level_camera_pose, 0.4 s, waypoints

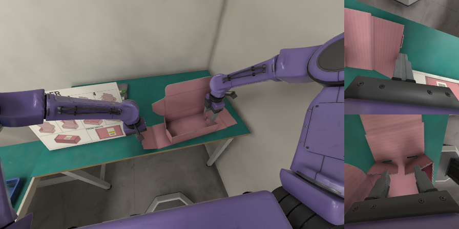R 210 541 431, 1 100 0, 32 -1 -95, 57. L -170 577 310, -1 100 0, -95 -1 -32, 0. Base. Head -9 52. Camera 1422, 0 78 62, 100 0 0
R553635358501600500532499405057 L458644328499600500405499468000 B500500500 E500500

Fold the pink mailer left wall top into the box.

R552637358500600500531500405056 L467639331523597508408524469000
